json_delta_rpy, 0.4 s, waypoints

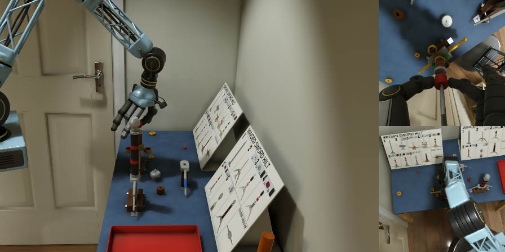R 598 32 194, -17 19 -97, -90 -44 7, 25, tips 0 -26 158, 30 99 175, 0 22 160, -30 95 176. Camera 113 -1361 791, 42 82 -37, 90 -44 4

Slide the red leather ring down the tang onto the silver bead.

{"arm": {"position": {"x": 0.4, "y": -0.1, "z": -18.0}, "rotation": {"roll": -0.1, "pitch": -0.2, "yaw": -0.1}, "grip": 0.07, "thumb": {"thumb_x": 0.0, "thumb_y": 3.3, "thumb_z": -1.3}, "index": {"index_x": 0.0, "index_y": -0.2, "index_z": 0.1}, "middle": {"middle_x": 0.0, "middle_y": -5.8, "middle_z": -2.2}, "ring": {"ring_x": 0.0, "ring_y": -0.3, "ring_z": 0.2}}}
